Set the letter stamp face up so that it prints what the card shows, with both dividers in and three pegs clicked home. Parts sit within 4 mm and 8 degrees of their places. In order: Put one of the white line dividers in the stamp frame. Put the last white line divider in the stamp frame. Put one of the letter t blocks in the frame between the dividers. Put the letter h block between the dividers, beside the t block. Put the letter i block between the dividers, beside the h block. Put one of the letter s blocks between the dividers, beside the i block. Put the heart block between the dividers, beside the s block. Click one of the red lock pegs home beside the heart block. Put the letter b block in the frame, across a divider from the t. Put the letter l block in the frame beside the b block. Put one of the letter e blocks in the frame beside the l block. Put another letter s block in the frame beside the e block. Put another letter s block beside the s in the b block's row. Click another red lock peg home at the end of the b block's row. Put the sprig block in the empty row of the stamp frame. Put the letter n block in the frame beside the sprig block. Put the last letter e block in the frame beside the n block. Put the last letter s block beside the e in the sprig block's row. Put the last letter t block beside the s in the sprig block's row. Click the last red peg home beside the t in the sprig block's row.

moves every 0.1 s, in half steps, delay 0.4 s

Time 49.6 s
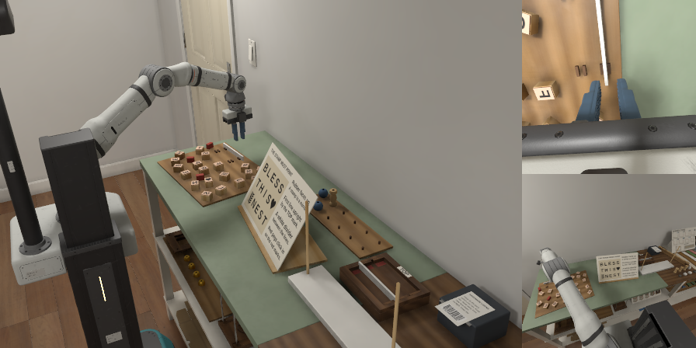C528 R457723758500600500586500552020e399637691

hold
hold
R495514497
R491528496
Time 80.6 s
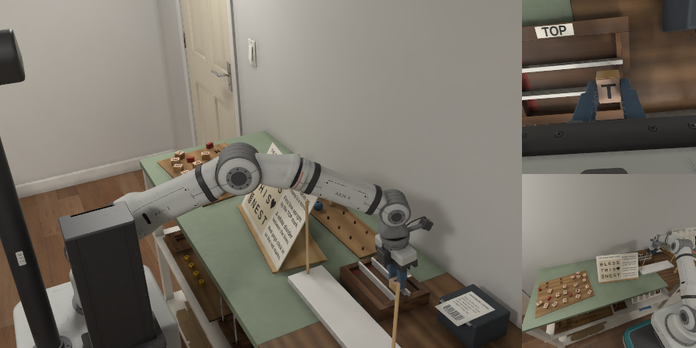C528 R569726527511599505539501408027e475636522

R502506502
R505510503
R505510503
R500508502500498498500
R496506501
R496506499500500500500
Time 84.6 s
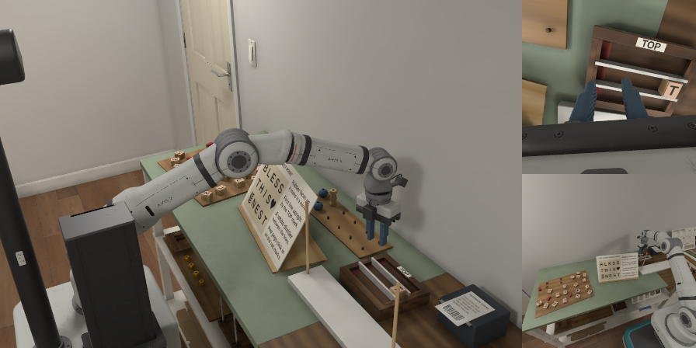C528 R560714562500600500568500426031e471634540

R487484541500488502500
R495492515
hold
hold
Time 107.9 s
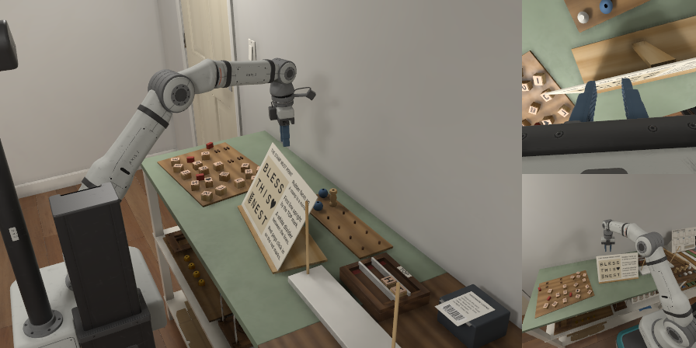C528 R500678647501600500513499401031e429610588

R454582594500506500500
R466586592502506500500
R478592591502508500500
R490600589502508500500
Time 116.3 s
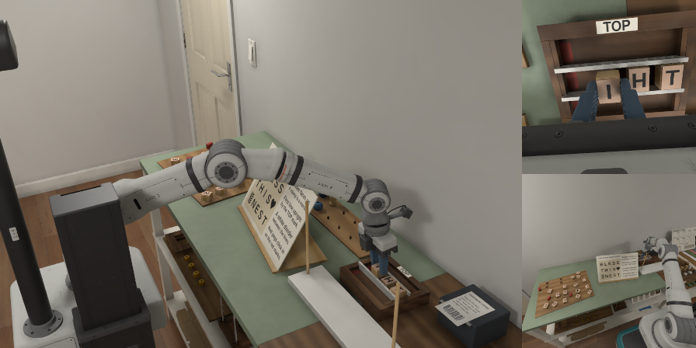C528 R561729546511599505539500408027e466643542

R500512502496500509500
R502510500496500509500
R503510495
R504508491
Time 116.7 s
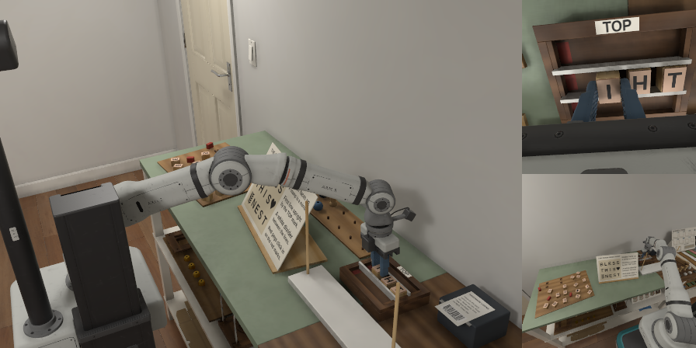C528 R562731546505600503539501408027e468648543

R503506491500500502500
R503506491
R504504491
R503500491
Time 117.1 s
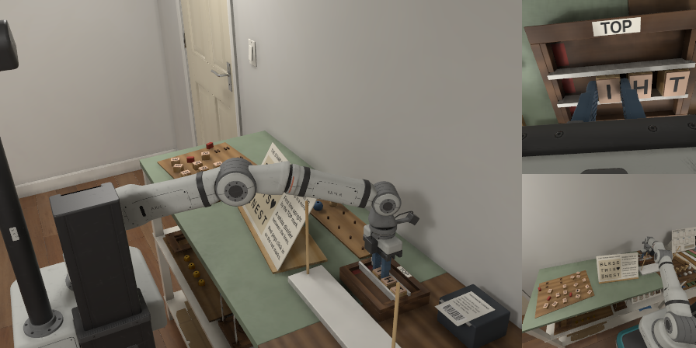C528 R562733546500600500540500408027e471656543

hold
hold
hold
R500500500498500500510
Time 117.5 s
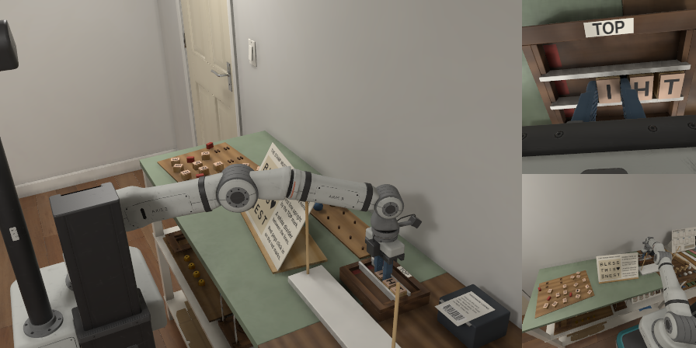C528 R563734544499600501540501408027e471660542

R500500500500500500504
R500500502500500500500
hold
hold
R500500500
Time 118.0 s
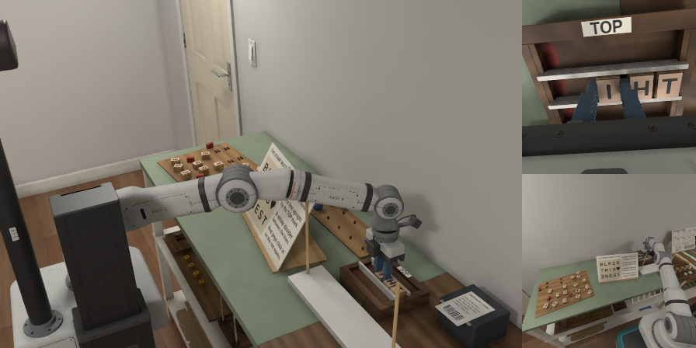C528 R563734543499600500540500408027e471660542

R500486500
R500464500
R496446511500496500500
R489444528500488500500
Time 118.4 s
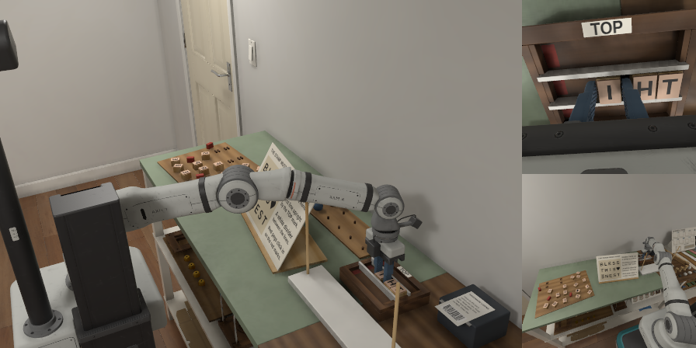C528 R563734544499600500540501408031e471661542

R481440554500478500500
R473430578500468500500
R468418593500462500500
R465414598500460500500
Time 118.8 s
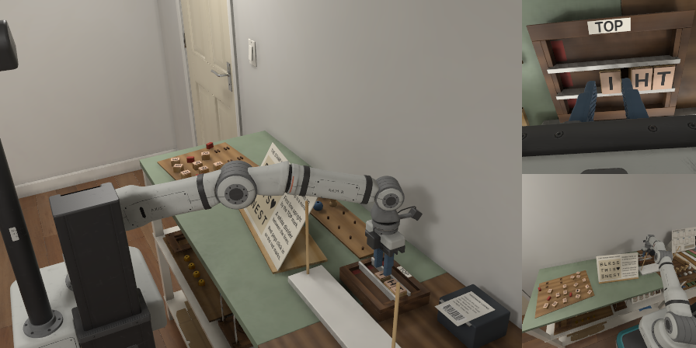C528 R562727545499600500541501409031e471658542

R469422587500464500500
R476440567500474500500
R487464539500484500500
R495484517
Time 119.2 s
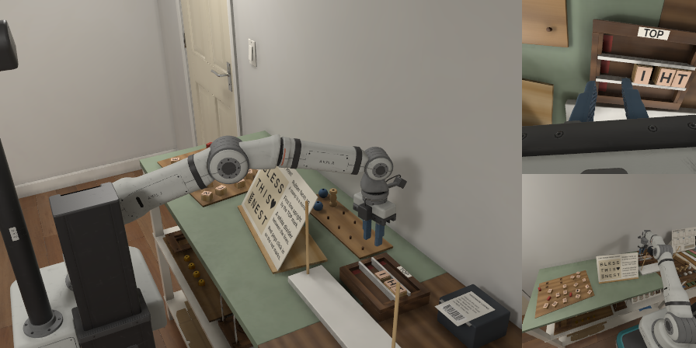C528 R557712561500600500561500421031e466644549

hold
hold
hold
B503500500
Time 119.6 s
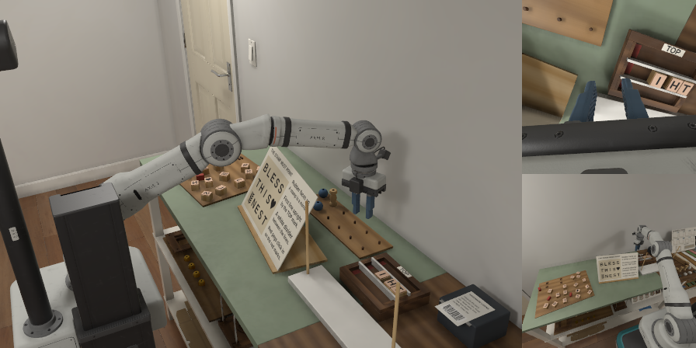C528 R553701572500600500573500432031e462635556

B511500500
B522500499
B533500499
B543500498
B550500497
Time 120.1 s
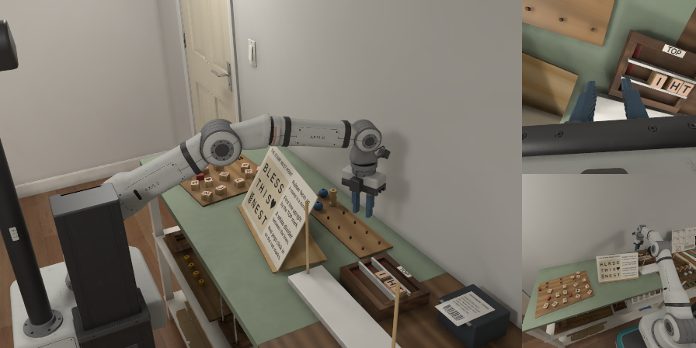C528 R553701573500600500573500432031e461635557

B555500496
B558499495
B557499494
B553499495
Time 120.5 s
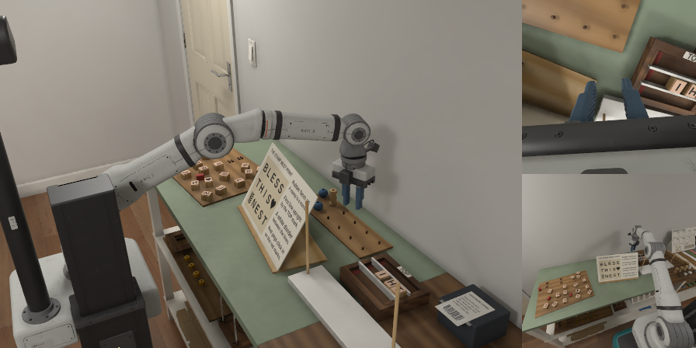C528 R547701586500600500573500432031e456635568

B547500496
B538500496
B527500496
B514500497
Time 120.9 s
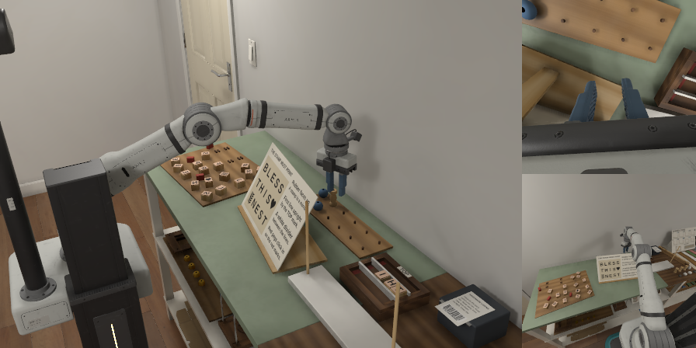C528 R537701606500600500573500431031e447635588

hold
hold
hold
hold
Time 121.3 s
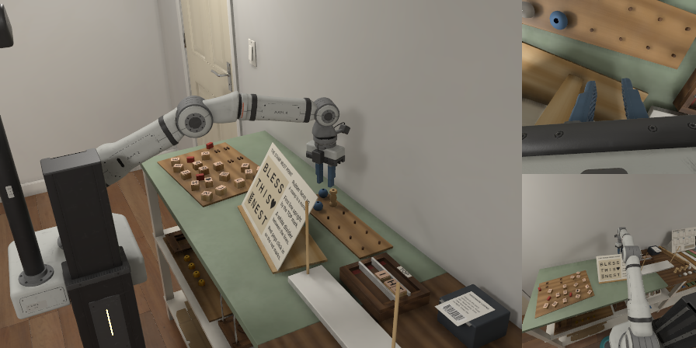C528 R532701618500600500572500431031e441635602

hold
R493500528500490500500 B500500500
R482502560500478500500
R472502603500462500500
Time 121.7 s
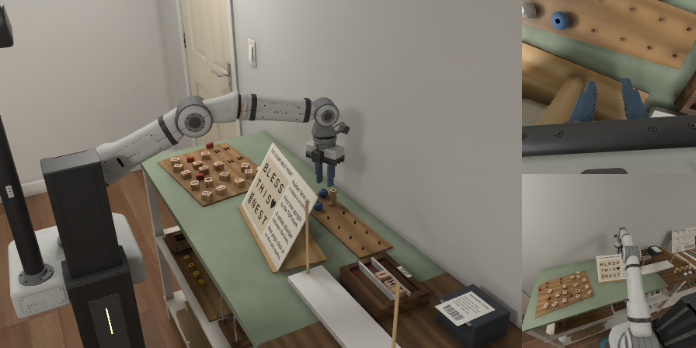C528 R532701618500600500572500431031e440635603

R464502628500452500500
R460500641500448500500
R459498644500446500500
R456498640500446500500
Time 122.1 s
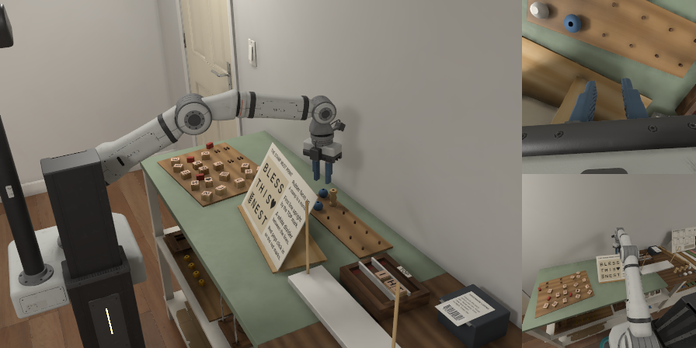C528 R529702626500600500579500439031e439634606

R454502638500446500500
R447504634500446500500
R439508627500446500500
R430512618500448500500
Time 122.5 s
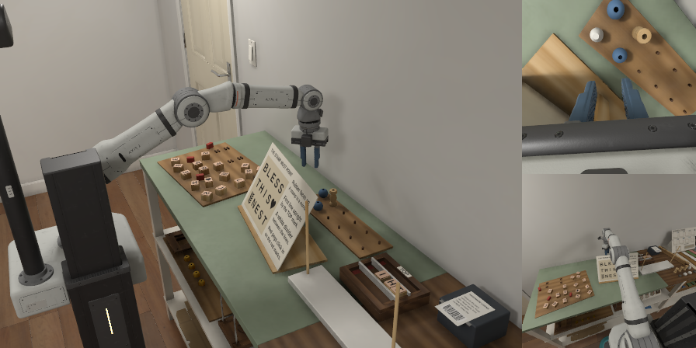C528 R522702654500600500596500471031e436634619

R421516614500448500500
R411520605500446502500
R406522600500446502500
R401524593502446500500
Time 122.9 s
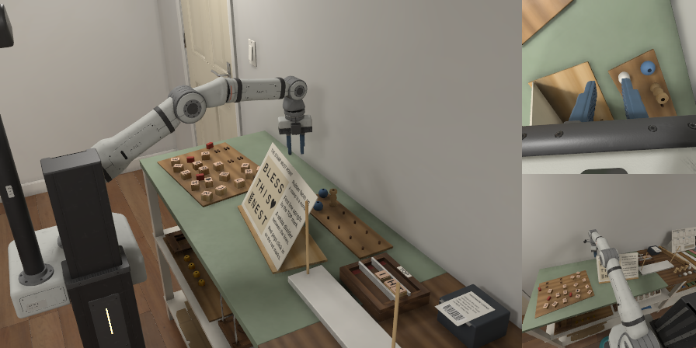C528 R510703680500600500600500509031e431637632

R398524589502446500500
R394528586500446500500
R394528586500448500500
R392532587500448500500
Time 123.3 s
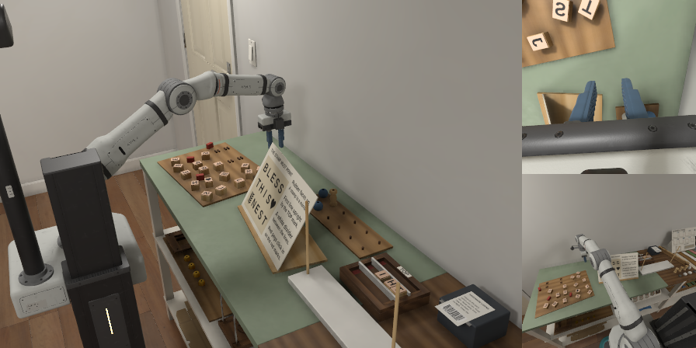C528 R495706699500600499591500541031e422634643

R391532585500446502500
R391528585500446502500
R391520585500446500500
R391514585500448500500
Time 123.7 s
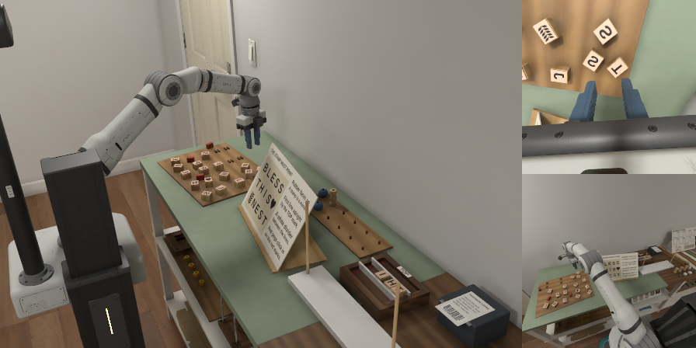C528 R471713719501600500567500575031e412630652

R391512585500448500500
R394516586500446502500
R397522584500448502500
R417530568500458500500
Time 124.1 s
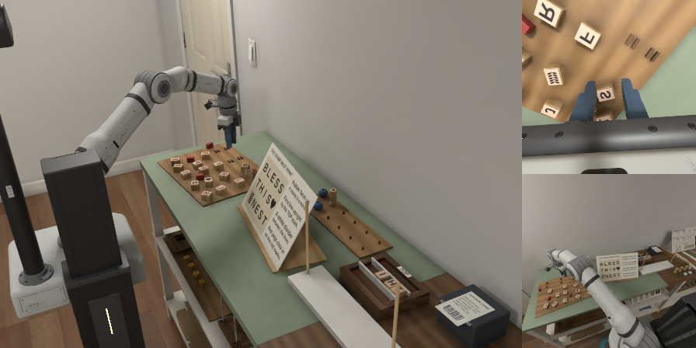C528 R449718736501600500534500594031e401631661

R441536547502470500500
R472536523
R491530508
R500518500500500500500
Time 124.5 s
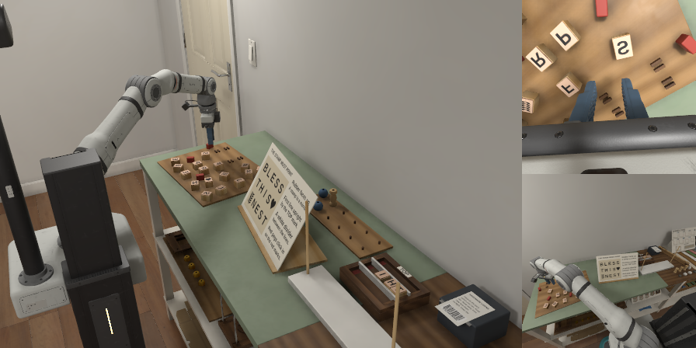C528 R428722753500600499498501600031e391638671

hold
hold
hold
R500514500500500500505
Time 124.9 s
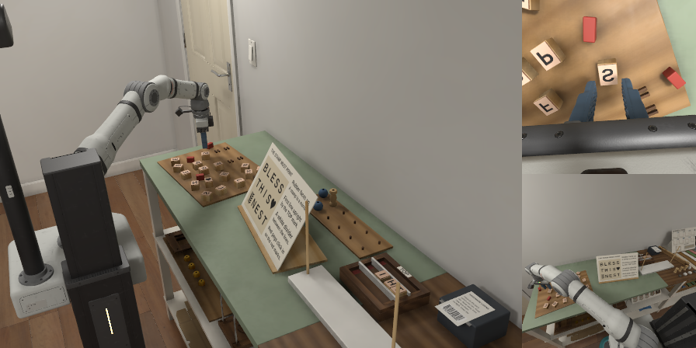C528 R422728758500600500489500599031e388644675

R498528498
R498538498
R500536498
R500532498
R500524500
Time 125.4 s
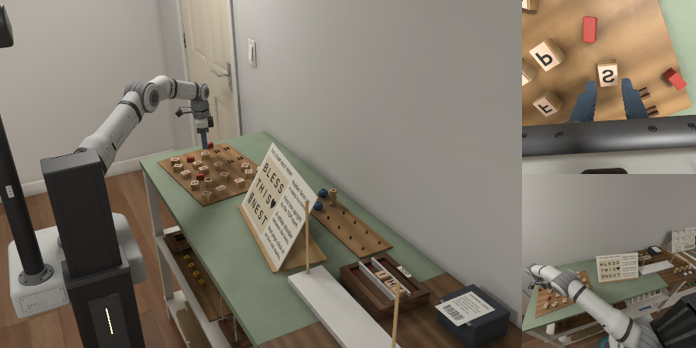C528 R422729758500600500488500599031e388644675

R500514500
hold
R500500500
hold
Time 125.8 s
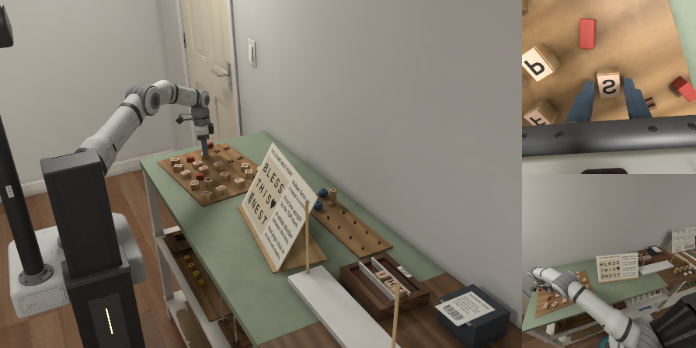C528 R422736757500600500488500599036e388647676

hold
R500500500500500502464
hold
hold
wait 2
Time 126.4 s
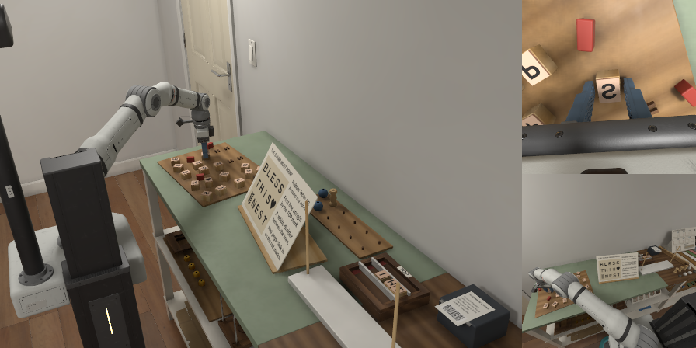C528 R422739757500600500488500599036e388648677

hold
R500492500
R500480500
R500462500
R500450498
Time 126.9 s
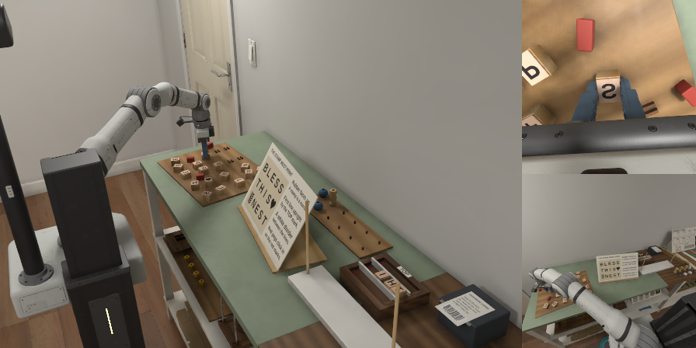C528 R422739757500600500488500599027e389648677

R512440490500506500500
R532436474500516500500
R561442453500530500500
R587454430500546500500
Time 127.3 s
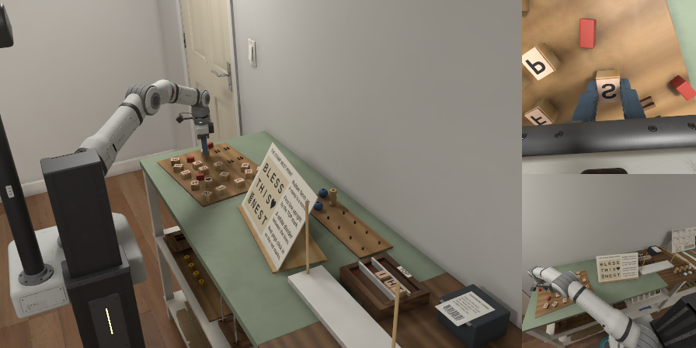C528 R422734757500600500488500599027e388647676

R605468416500554500500
R612480413500558500500
R612486413498558500500
R610488413498558500500
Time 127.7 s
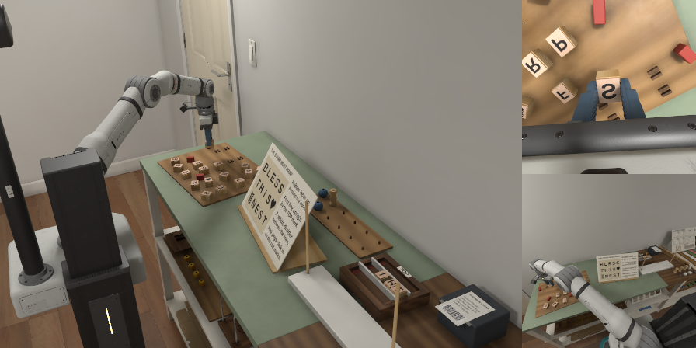C528 R430722751500600500503500600027e391638671

R608480413500558498500
R608474413500558498500
R608468413500558500500
R610470413500558500500
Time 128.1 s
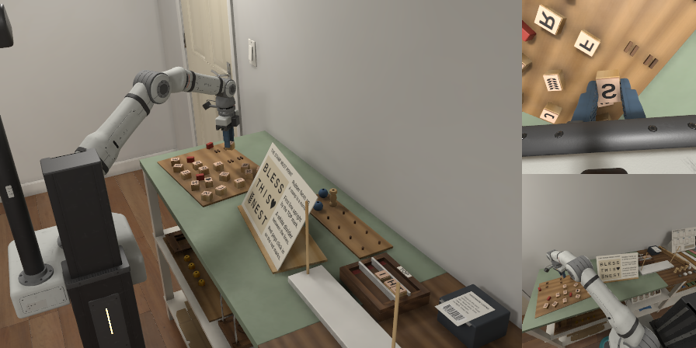C528 R452718733499600500542500591027e401632662

R608470411500558500500
R606472410500556500500
R606472410500556500500
R601474407498558498500
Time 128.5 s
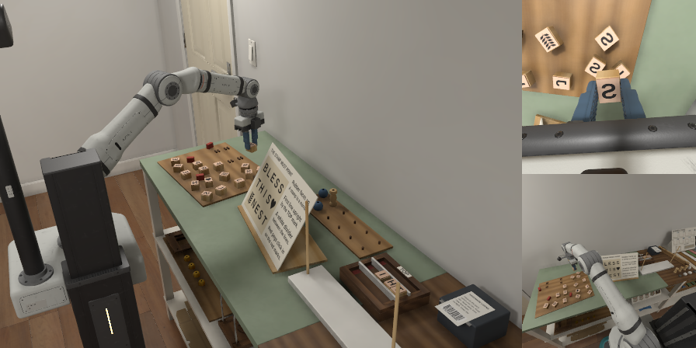C528 R474713716500600501575500566027e411630652

R594474402498558498500
R585476395500558500500
R578478389500558500500
R566480380500558500500
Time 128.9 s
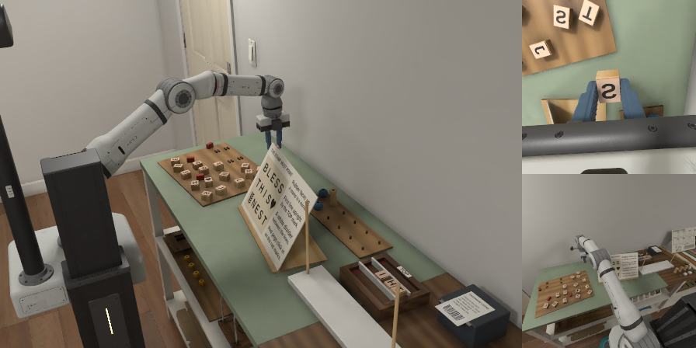C528 R496707698499600501595500532027e422633643

R555480376500556498500
R546480370500556500500
R541482365500558500500
R536482361500558500500
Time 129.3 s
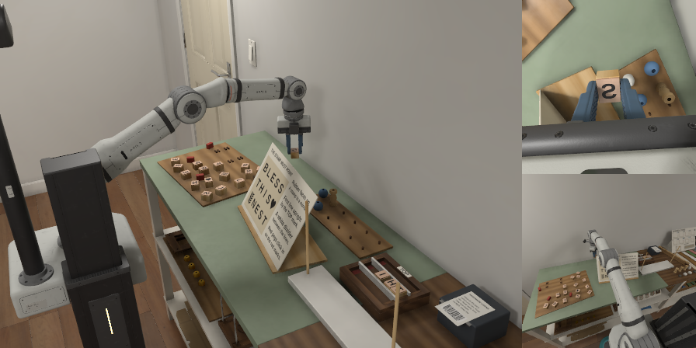C528 R511703679499600500600501496027e431637633

R529482377498550500500
R520486405498538500500
R512494445498524500500
R504496477
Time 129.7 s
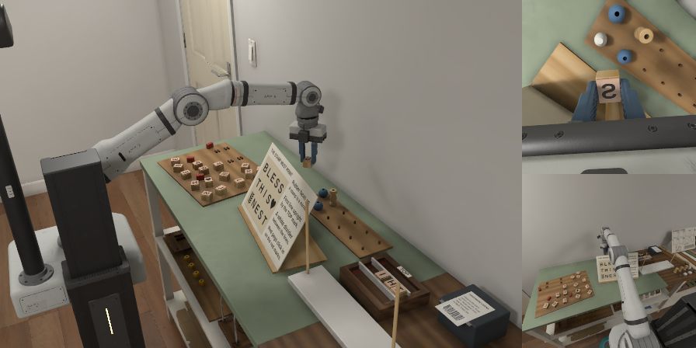C528 R522699650500600501588501452027e435633620

hold
R500500500
R500500500500500500500
R500500500
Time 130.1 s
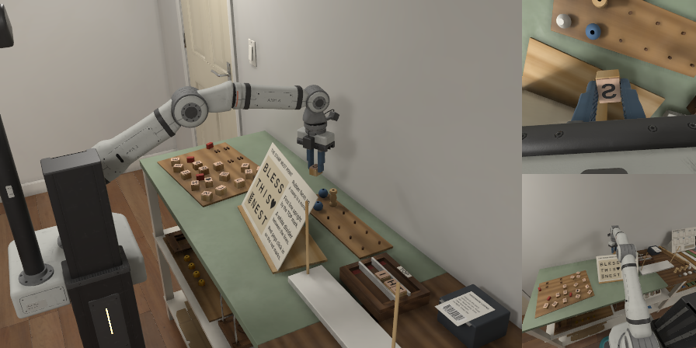C528 R526696633500600500574500433027e436631610

B496500500
B488500501
B479500501
B472500501
B465500502
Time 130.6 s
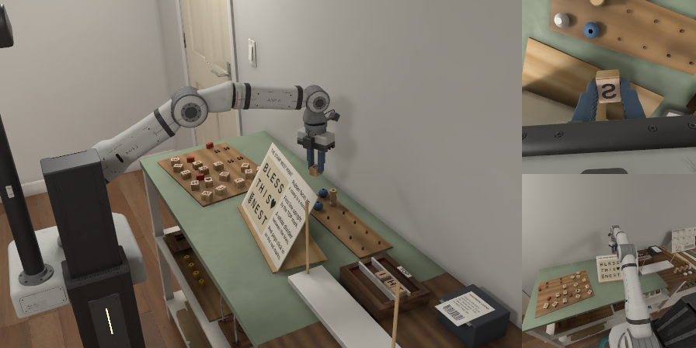C528 R526696632500600500574500432027e436631610

B458500503
B453500503
B450500504
B449499505
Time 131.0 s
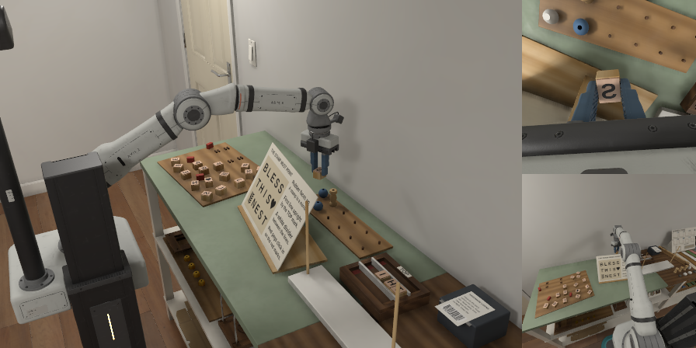C528 R529696626500600500574500432027e439631603

B449499505
B451499504
B454499503
B460499502
